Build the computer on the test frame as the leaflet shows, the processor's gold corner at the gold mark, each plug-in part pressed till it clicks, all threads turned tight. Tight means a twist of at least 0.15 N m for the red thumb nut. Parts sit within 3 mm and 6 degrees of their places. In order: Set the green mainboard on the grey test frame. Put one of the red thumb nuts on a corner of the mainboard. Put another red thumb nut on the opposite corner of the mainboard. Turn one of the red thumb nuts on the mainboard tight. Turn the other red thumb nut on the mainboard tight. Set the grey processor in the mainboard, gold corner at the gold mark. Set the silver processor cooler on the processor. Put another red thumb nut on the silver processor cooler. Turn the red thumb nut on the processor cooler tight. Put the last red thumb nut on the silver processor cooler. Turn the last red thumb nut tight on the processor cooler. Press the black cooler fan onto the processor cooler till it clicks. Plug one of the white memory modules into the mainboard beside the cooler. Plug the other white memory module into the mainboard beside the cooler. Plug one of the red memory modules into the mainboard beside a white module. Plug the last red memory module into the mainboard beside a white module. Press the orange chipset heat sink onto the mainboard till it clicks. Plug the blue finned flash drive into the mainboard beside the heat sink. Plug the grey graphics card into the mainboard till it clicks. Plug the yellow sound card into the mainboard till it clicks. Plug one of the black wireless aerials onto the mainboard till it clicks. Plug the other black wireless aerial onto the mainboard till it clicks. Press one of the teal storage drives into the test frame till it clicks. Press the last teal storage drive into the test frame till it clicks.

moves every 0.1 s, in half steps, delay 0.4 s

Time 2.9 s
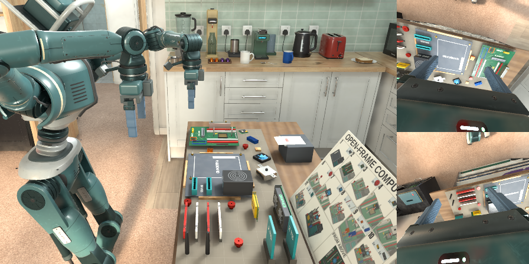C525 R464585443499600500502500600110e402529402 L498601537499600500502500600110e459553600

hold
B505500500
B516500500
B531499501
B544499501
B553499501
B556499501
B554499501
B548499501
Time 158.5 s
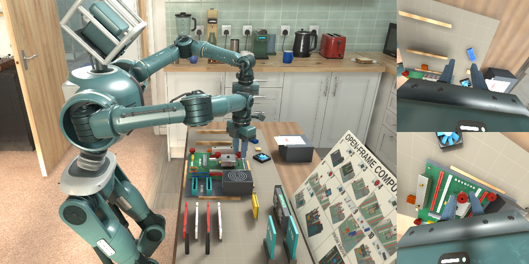C525 R542649520500600501568501427031e503577457 L554630586500600500600500499038e488564620

R500500500500396500500
R500500500499396498500e501500502
R500500500499398498500
R500500500497398499500
R500502500498398501500
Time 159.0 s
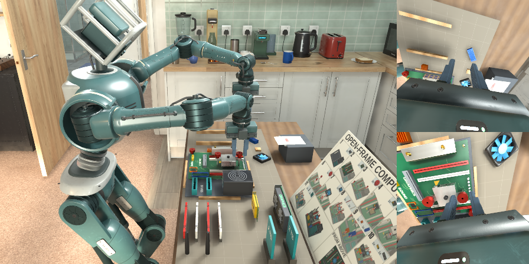C525 R542649520499600500599501517031e504581457 L554630586500600500600500499038e488564620

R500500500500396500500
R502500499499396498500
R500500500499396498500
R498500501500400500500
R500500500500414500500
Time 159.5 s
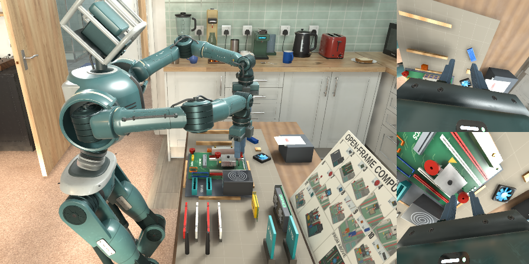C525 R542649520499600499540501591031e504582457 L554630586500600500600500499038e488564620

R500500500498438501489
R500500500498490501500
R500500500500542500500
R501500497500578500500
R501500497500596500500e498486501
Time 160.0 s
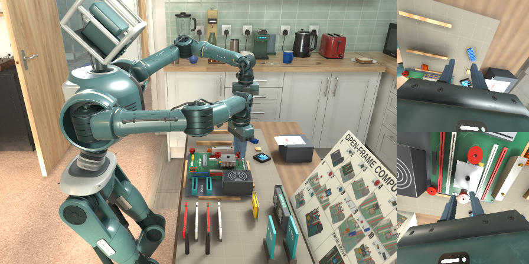C525 R542649520501600500450501587031e504584456 L554630586500600500600500499038e488564620

R501500497500602500494
R503500496500604500500
R503500496500606500500
R503500496500606500500
R503500496500606500500
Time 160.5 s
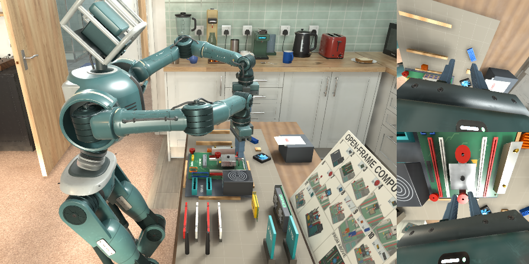C525 R542649521500600499487501599024e504583457 L554630586500600500600500499038e488564620

R503500496500606500500
R501500497500606500500
R501500497500604500500
R501498497500604500500e497484499
R501498497500606500500
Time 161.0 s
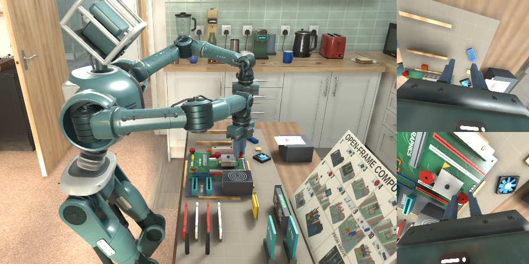C525 R542649521499600499576501566024e504582457 L554630586500600500600500499038e488564620

R501498497500606500500
R501498497501604502500
R501498497501606502500
R501498497500606500500
R501498497500602500500e497482504
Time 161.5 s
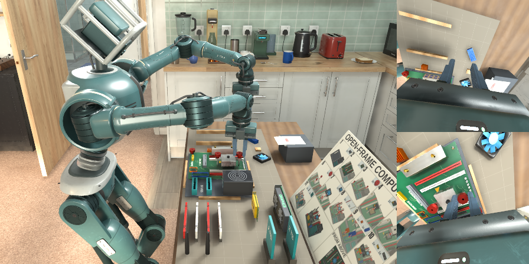C525 R542649521499600500596501473024e504579458 L554630586500600500600500499038e488564620

R502498499500604500500
R502498499500604500500
R502498499503604501506
R502498499503606501500
R502498499500606500500
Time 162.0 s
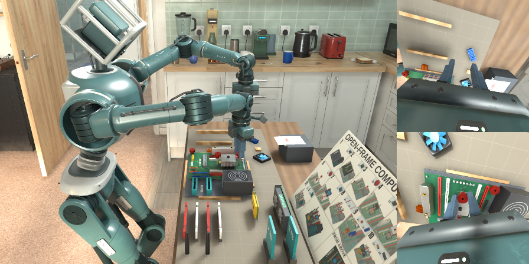C525 R542649520500600501530501405023e503576458 L554630586500600500600500499038e488564620

R502498499500604500500
R502498499500604500500e494480510
R502498499501604502500
R502498499501600502500
R502498499500586500500
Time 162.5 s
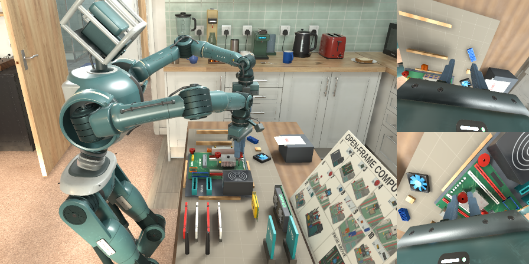C525 R542649520500600501437501422023e503573459 L554630586500600500600500499038e488564620

R502498499500568500500
R502498499500540500500
hold
hold
R502498499500474500510
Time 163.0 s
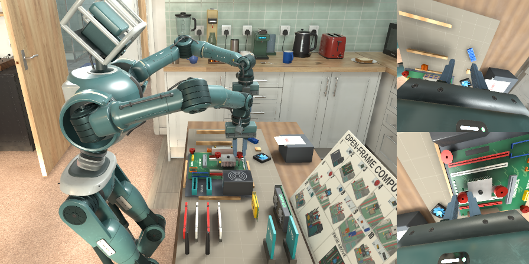C525 R542649520501600500400501503022e502569462 L554630586500600500600500499038e488564620

R502498499499444498509
R501498497499420498500
R497502499500404500500
R498500501500400500500
R500500500497398499500
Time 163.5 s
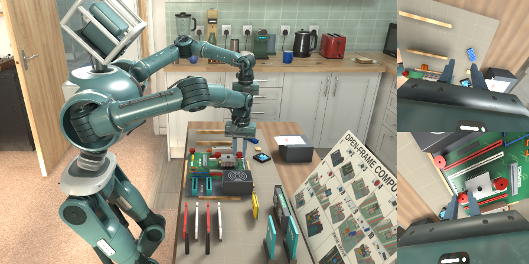C525 R542649520500600500401500513023e501568462 L554630586500600500600500499038e488564620

R500500500499398498500
R500500500500398500500e503510496
R500502500500396500500
R501500502499396498500
R500500500499398498500
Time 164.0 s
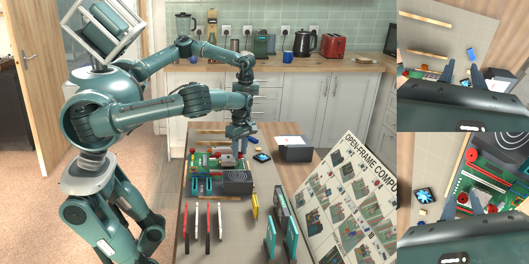C525 R542649520501600500427501432031e502572459 L554630585500600500600500499038e488564620

R499500498499398498500
R500500500499398498500
R500500500500396500500
R498502501498396501500
R500500500499398498500
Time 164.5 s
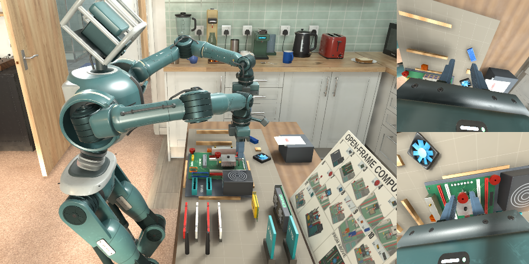C525 R542649520500600501516501401031e503576458 L554630586500600500600500499038e488564620

R500500500499398498500
R499500498500398500500e502506499
R500500500500396500500
R500500500499396498500
R500502500499396498500
